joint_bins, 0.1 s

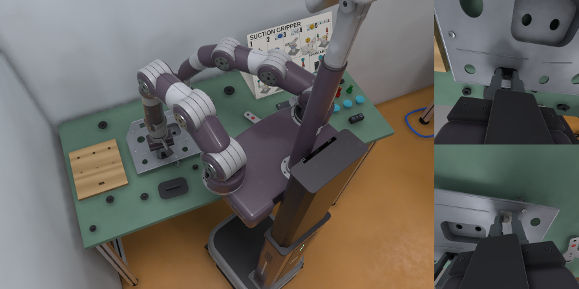R joints -26 73 9 59 0 38 21, 523 33 76, 0 0 -100, 7 -100 0, 23. L joints 6 46 33 95 1 6 -26, 399 225 74, 0 0 -100, -32 -95 0, 23. Torso joints 883. Base. Camera -344 530 1365, 42 -33 -85, -62 -79 0

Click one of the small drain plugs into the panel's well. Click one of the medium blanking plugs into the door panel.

129 120 130 135 128 126 127 63 129 124 128 131 128 129 127 63 128 128 128 128
